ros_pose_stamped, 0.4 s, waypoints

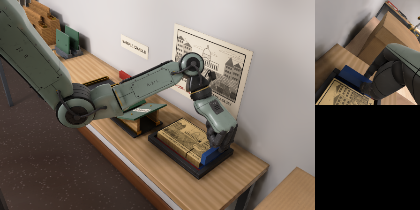R 342 -529 77, -1 -3 -100, -50 -86 3, 2, tips 20 41 148, 21 71 150, 8 54 76, -14 52 67. Base. Camera -346 -540 646, 80 25 -55, 32 -95 5
pose: {position: {x: 0.3419, y: -0.5292, z: 0.0767}, orientation: {x: 0.965, y: -0.260, z: 0.000, w: 0.016}}
gripper: {position: 0.0022}
thumb: {thumb_x: 0.0195, thumb_y: 0.0414, thumb_z: 0.1484}
index: {index_x: 0.0212, index_y: 0.0709, index_z: 0.1505}
middle: {middle_x: 0.0080, middle_y: 0.0543, middle_z: 0.0758}
ring: {ring_x: -0.0137, ring_y: 0.0521, ring_z: 0.0670}
base: {forward: 0.0000, left: 0.0000, turn_left: 0.000}

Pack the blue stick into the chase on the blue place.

pose: {position: {x: 0.3448, y: -0.5233, z: 0.0652}, orientation: {x: 0.966, y: -0.259, z: -0.001, w: 0.020}}
gripper: {position: 0.0000}
thumb: {thumb_x: 0.0214, thumb_y: 0.0544, thumb_z: 0.1444}
index: {index_x: 0.0233, index_y: 0.0578, index_z: 0.1463}
middle: {middle_x: 0.0079, middle_y: 0.0538, middle_z: 0.0764}
ring: {ring_x: -0.0137, ring_y: 0.0521, ring_z: 0.0669}
